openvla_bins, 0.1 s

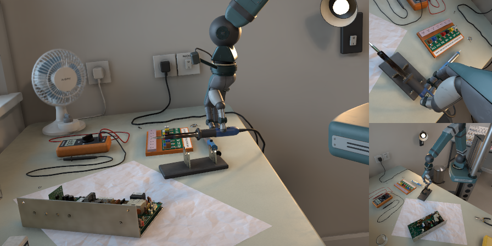R 88 16 1119, 16 94 -31, -23 34 91, 16, tips 15 29 125, 24 61 125, 7 61 125. Base. Camera 417, -9 -96 -27

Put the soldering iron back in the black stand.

128 134 130 128 130 128 4 128 128 128 128 128 128 128 128 128 128 128 128
